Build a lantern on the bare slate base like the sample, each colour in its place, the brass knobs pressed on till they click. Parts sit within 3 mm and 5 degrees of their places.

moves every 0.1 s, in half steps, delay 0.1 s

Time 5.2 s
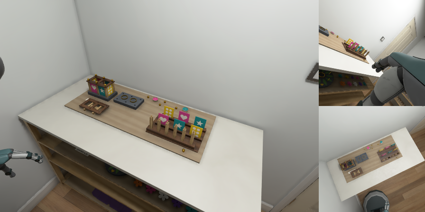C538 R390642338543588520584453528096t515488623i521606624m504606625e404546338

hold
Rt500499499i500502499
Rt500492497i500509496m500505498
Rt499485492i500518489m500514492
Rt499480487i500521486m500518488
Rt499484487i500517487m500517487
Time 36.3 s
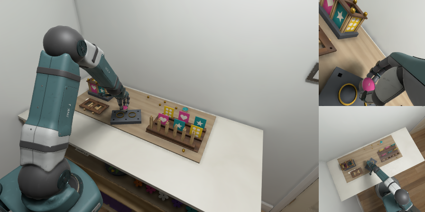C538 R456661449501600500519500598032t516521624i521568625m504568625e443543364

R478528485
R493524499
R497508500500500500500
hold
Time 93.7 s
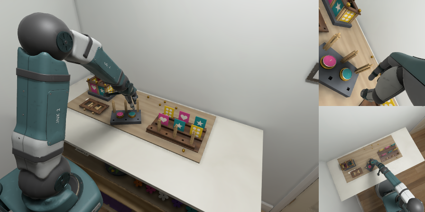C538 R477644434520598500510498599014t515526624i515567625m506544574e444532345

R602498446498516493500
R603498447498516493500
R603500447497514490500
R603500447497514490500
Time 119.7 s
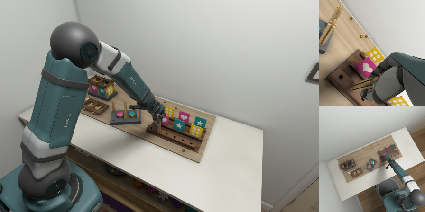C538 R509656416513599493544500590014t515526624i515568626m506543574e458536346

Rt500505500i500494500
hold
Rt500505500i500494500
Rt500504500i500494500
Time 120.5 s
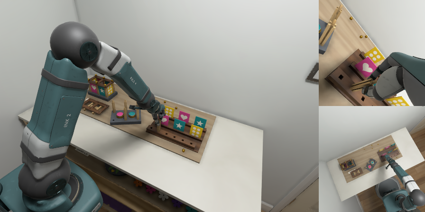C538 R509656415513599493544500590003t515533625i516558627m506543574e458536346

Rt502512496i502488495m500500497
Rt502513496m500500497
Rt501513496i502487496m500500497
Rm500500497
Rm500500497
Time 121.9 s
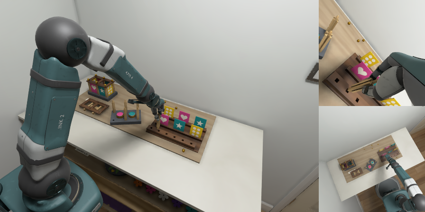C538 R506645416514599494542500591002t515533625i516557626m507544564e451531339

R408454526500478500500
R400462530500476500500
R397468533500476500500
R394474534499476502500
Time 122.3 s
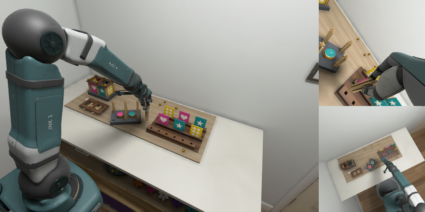C538 R491636421515599496529500596002t515534625i516557626m507545563e445528334

R391478534499474502500
R389484534502474501500
R387494536502474501500
R389506534502474501500
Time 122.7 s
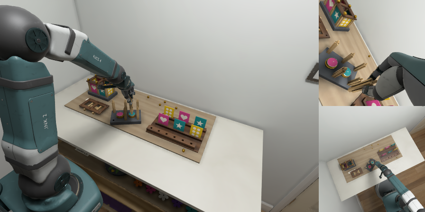C538 R467631428516599499509500600002t515534625i516557626m507545563e438527332

R396528532499476502500
R406552528499478502500
R430570521502484501500
R454576512502492501500
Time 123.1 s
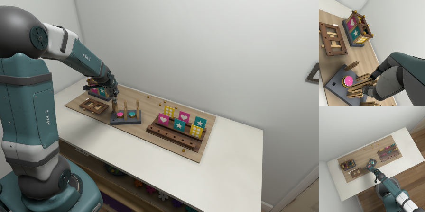C538 R449637433516599500494501600002t515534625i516557626m507545563e436528337

R478566505
R490548503
R496526499
hold
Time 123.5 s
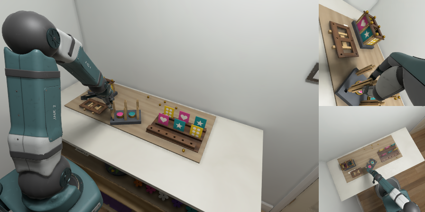C538 R444650435515599502490500600002t515534625i516557626m507545563e436532348

hold
hold
R502502501502502501500
R504506501502504501500
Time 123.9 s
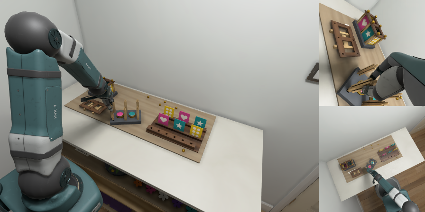C538 R443651435515599502490500600002t515534625i516557626m507545563e436532348

R503508500
R501510498t502513496
R500510500
R500508500
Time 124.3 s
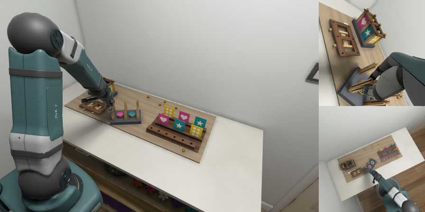C538 R444653435514599502492499600002t515534624i516557626m507545563e437533349

R502504501
hold
R500500500
hold
hold
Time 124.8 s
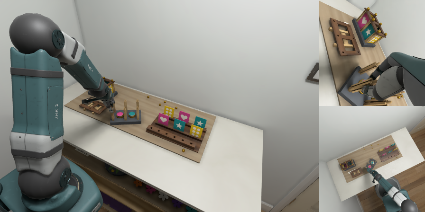C538 R444654435514599502492499600002t515534624i516557626m507545563e437533350

R501504498500504503500
R501508498500506503500
R501510498500504503500
R501512498
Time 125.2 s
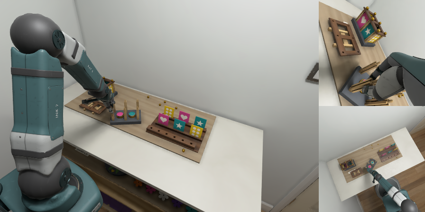C538 R444654435513599502494499600002t515534624i516557626m507545563e437534350

R501512498
R500510500
R500506500
hold
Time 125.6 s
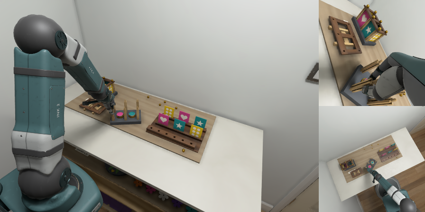C538 R444657435513599502494499600002t515534624i516557626m507545563e437534352

hold
R500502500t501506498i501494498
Rt500499500i500499500
Rt500498500i500502500
Rt500496500i499504500
Rt500493500i499510499m500500502
Rm500501504
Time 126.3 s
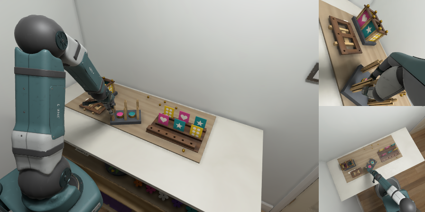C538 R444657435513599502494499600006t515531625i516560626m507545563e437535352

Rt501498500i500505500m500499507
Rt500501500m500499504
Ri500499500m500498505
Rt500501500m500499504
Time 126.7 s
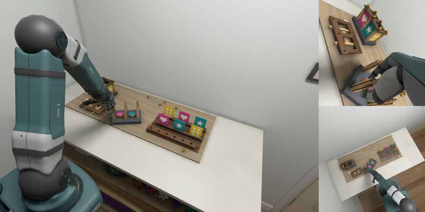C538 R444657435513599502494499600015t515526625i515568626m507544569e437535352

hold
Ri500499500m499500502
Rm499501502
R500486500
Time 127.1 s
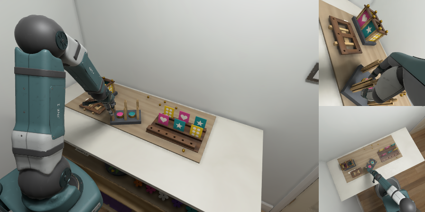C538 R444657435513599502494499600013t515527625i515567626m506543573e437535352

R500460500
R500440500
R501438498
R500454500
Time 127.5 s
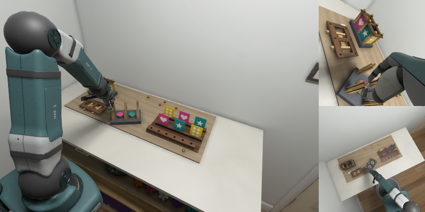C538 R444648435513599502494498600013t515527625i515567626m506544574e436532347

R500478500
R500494500
hold
hold
Rt500499500i500502500m500500501
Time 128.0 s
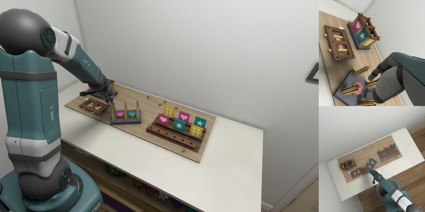C538 R444644435513599502494499600013t515527625i515567626m506544574e436530343

Rt500491502i500511502m500501512
Rt500477502i501524502m499511533
Rt500467499i504531499m498541546
Rt500471496i508525496m499553536
Ri507515496m502548515
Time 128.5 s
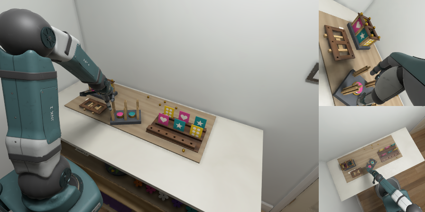C538 R444644435513599502494499600067t515500626i518596627m504568619e436530343

Rm502527502
hold
hold
Ri501504499
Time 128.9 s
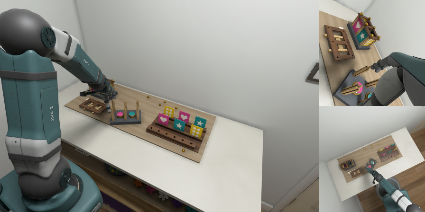C538 R444644435513599502494499600096t515488623i523602626m506606626e436530343

hold
R506500499t500510502i500496500m500494500
R532502498501506498500t500518502i500488501m500488500
R564502497500512497500t500517501i500490500m500489500
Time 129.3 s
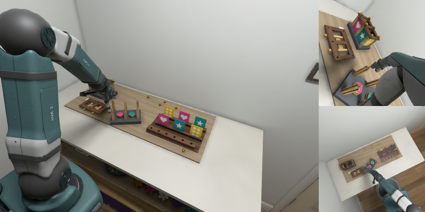C538 R444644435513599502495499600096t515490623i524602625m506605626e436530343

R593504495500516497500t500512500i500494499m500489500
R610504493499518494500t500512500i500493499m500489500
R619504492499518494500t500514500i500490500m500488500
R620504490499518494500t500513500i500490500m500488500
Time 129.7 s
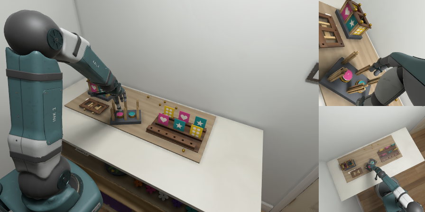C538 R464645434516599500507499600060t515512624i523588626m506587626e442531344

R620504490499518494500t500510500i500489500m500488500
R623504490501518493500t500509500i500489500m500487500
R623504490501516493500t500507500i500488500m500488500
R621506489498516493500t500503500i500493500m500494500
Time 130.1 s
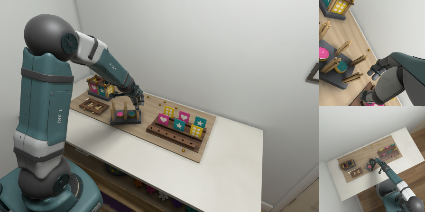C538 R488646432519598498519499598032t515526625i524573626m506571626e450534347

R620504490498514493500t500502500i500493500m500496500
R621504492498514493500t501503499i500497499m500497499
R621504489499514494500t501500500m500499500
R621506489498514493500t500501500i500499500m500499500
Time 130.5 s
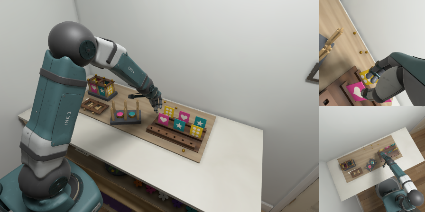C538 R513647431523597494529499596021t515529624i523566625m506565625e459538350

R620504490498512493500t500499500
R619504492497510495500
R617504491497510495500
R617506491498510493500
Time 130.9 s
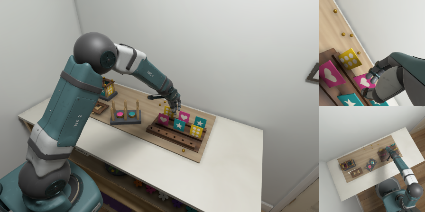C538 R534648429525596490537500593021t515529624i523565626m506565626e468543353

R617506491498508493500
R613508490497508495500
R590518492498506496500
R563524494500504497500
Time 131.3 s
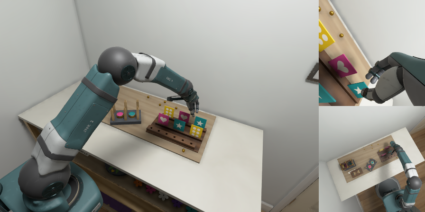C538 R560649428527595486543501590021t515528624i523565626m506564626e481555356

R531518496500502497500
hold
hold
R500500500
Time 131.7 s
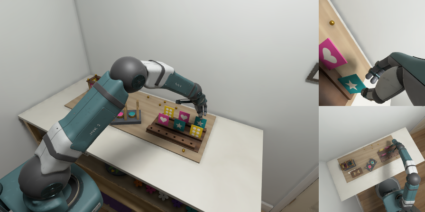C538 R566652427528595485544501590021t515528624i523565626m506564626e484558357

R500504500
R502518501502502501500
R502532501
R503536502502502501500
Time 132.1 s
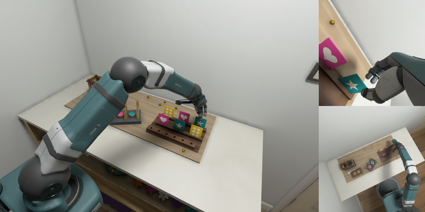C538 R566654427528595486545500590021t515528624i523565626m506564626e484559357

R502532501
R500520500
hold
hold
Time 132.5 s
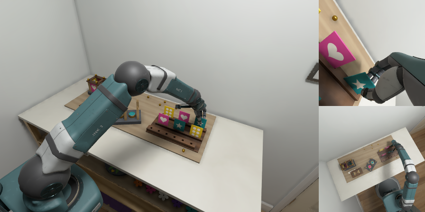C538 R567660427527595486546500589021t515528624i523565626m506564626e486562359

Rt500504500i500494500m501495500
hold
Rt500504500i500494499m500494499
Rt500504500i500494499m500494499
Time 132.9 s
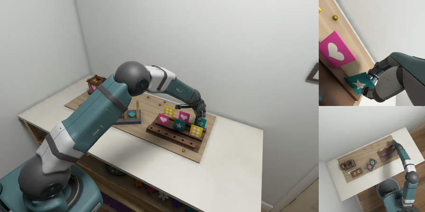C538 R567660427527595486545500589013t515532624i524560626m507560626e486562359

Rt500504500i500495500m500495500
Rt500504500i500496500m500496500
Rt500504500i500495500m500495500
Rt500504500
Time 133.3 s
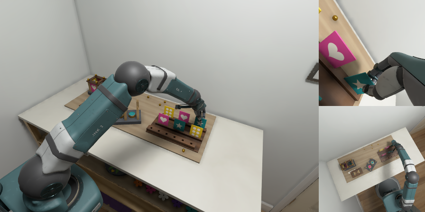C538 R567660427527595486545500589003t516536624i524554625m507554625e486562359

Rt500502500i500497500
Rt500504499i500499499m499499499
Rt500508497i499498498m499498498
Rt501511496i499497498m499496497
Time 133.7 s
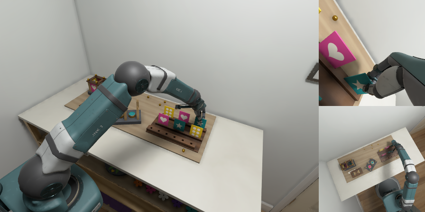C538 R567660427527595486545500589000t515537625i524552625m506552625e486562359

Rt501509497
R500496500i499495499m500495498
R500480500
R500460500
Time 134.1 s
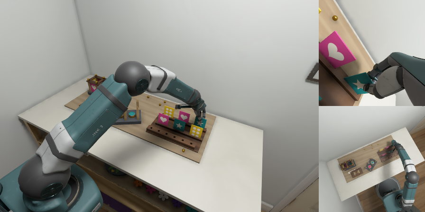C538 R567660427527595486545500589000t515539624i524552625m506552625e486562359

R497444500
R492432501
R479418507500498500500
R464408510502496501500
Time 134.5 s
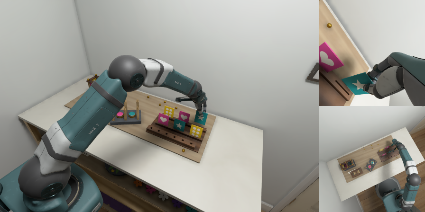C538 R566647428527595486545500589000t515538624i524552625m506552625e483557356

R445410515502494501500
R431420519502492501500
R416438525502490501500
R405454527503488502500
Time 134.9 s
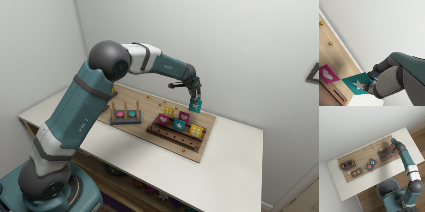C538 R554630431528595489541499591000t515538624i524552625m506552625e474547352

R398468529503488502500
R397476530503486502500
R394486531503486502500
R393494532503486502500
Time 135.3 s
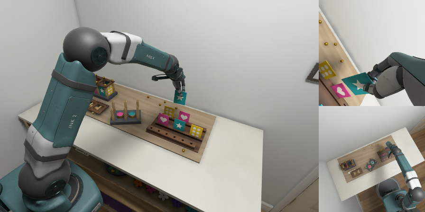C538 R533623437528596494532497595000t515538624i524552625m506552625e463539349

R391500531502484504500
R391504531502484504500
R390504533503484502500
R390506533503484502500
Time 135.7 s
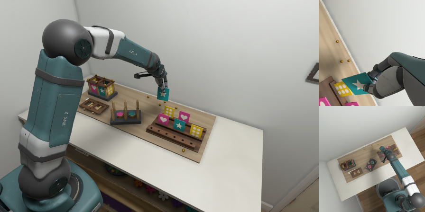C538 R511623443527596498522496598000t515538624i524552625m506552625e454535347

R391504531502482504500
R391506531502482504500
R390504533502482504500
R393506532502482504500
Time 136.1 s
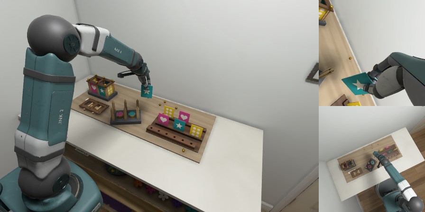C538 R489625449525597503509494599000t515538624i524552625m506552625e448533347

R402514530503484502500
R417522524503486502500
R448530515
R475530506
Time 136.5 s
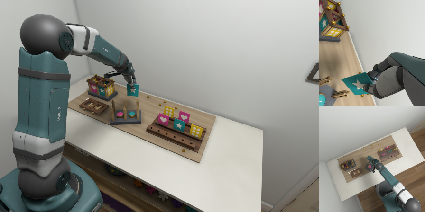C538 R471628455523597507499493600000t515538624i524552625m506552625e443533348

R490520503
R497508500
R500502500500500500500
R500500500
